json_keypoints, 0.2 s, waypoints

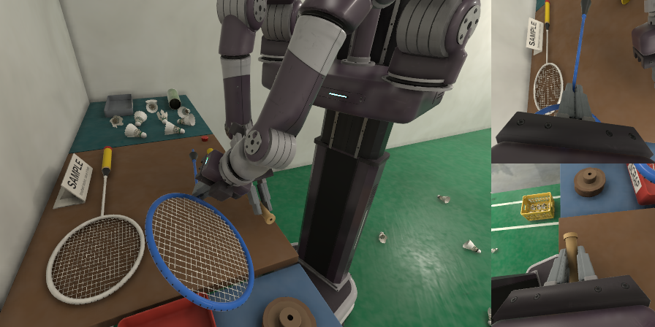R 313 12 60, 17 61 -77, 97 -25 1, 20. L 461 -36 160, 16 -70 -70, -67 44 -60, 6. Base. Camera 691 355 490, -58 -64 -50, -74 67 2
{"right": {"points": [293.3, -61.9, 152.2, 293.9, 16.8, 59.5, 332.5, 6.6, 59.7]}, "left": {"points": [441.2, 47.8, 243.4, 451.9, -30.5, 152.2, 469.1, -41.8, 167.5]}, "base": [0.0, 0.0, 0.000]}

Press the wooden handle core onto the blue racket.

{"right": {"points": [283.4, -105.7, 162.2, 291.6, -29.0, 69.7, 311.0, -33.8, 69.6]}, "left": {"points": [441.0, 46.7, 243.6, 453.7, -32.3, 153.6, 467.4, -41.3, 165.8]}, "base": [0.5, 0.3, 0.001]}
